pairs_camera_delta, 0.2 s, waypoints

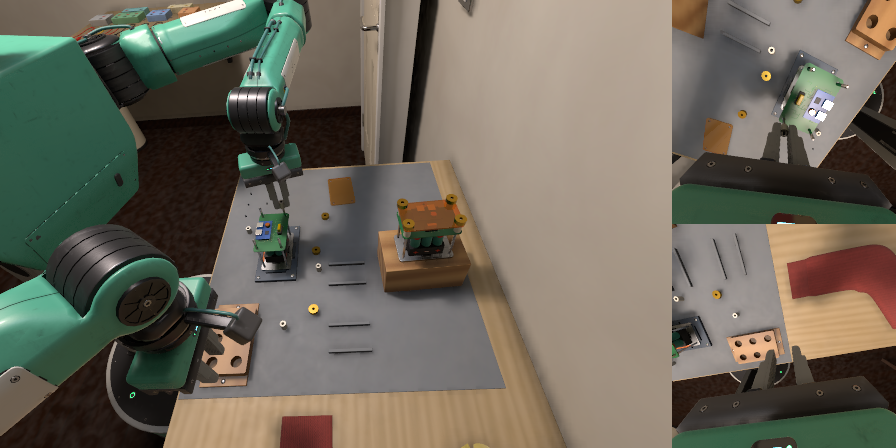R -163 180 415, 7 66 75, 1 75 -66, 24. L -117 -48 674, 7 66 75, -96 24 -12, 11. Base. Camera 592, -7 -66 -75

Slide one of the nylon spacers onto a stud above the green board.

R: position x=+0 y=-1 z=+0 | L: position x=+0 y=+3 z=+4 grip=-11 | base forward=+0 left=+0 turn_left=+0.0
